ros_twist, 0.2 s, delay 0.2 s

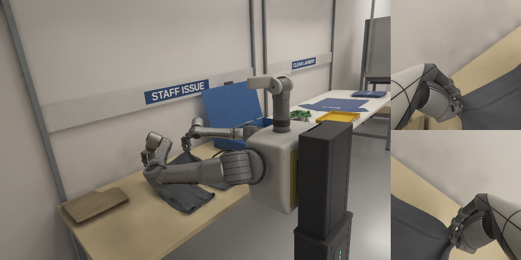R 856 -150 917, 4 0 -100, 100 0 4, 0, tips 18 49 131, 25 62 135, 6 60 134, -11 57 131. L 858 143 917, 4 0 -100, -100 0 -4, 0, tips 19 -49 132, 25 -61 136, 6 -59 135, -11 -55 132. Base. Camera -432 830 1549, 74 -61 -29, -66 -74 -11

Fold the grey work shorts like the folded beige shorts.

right_twist: {linear: {x: 0.018, y: 0.002, z: -0.092}, angular: {x: -0.03, y: 0.07, z: -0.04}}
right_gripper: {position: 0.000}
right_thumb: {thumb_x: 0.000, thumb_y: 0.000, thumb_z: 0.000}
right_index: {index_x: 0.000, index_y: 0.000, index_z: 0.000}
right_middle: {middle_x: 0.000, middle_y: 0.000, middle_z: 0.000}
right_ring: {ring_x: 0.000, ring_y: 0.000, ring_z: 0.000}
left_twist: {linear: {x: 0.018, y: -0.001, z: -0.096}, angular: {x: 0.01, y: 0.08, z: -0.01}}
left_gripper: {position: 0.000}
left_thumb: {thumb_x: 0.000, thumb_y: 0.000, thumb_z: 0.000}
left_index: {index_x: 0.000, index_y: 0.000, index_z: 0.000}
left_middle: {middle_x: 0.000, middle_y: 0.000, middle_z: 0.000}
left_ring: {ring_x: 0.000, ring_y: 0.000, ring_z: 0.000}
cmd_vel: {linear: {x: 0.000, y: 0.000}, angular: {z: 0.00}}
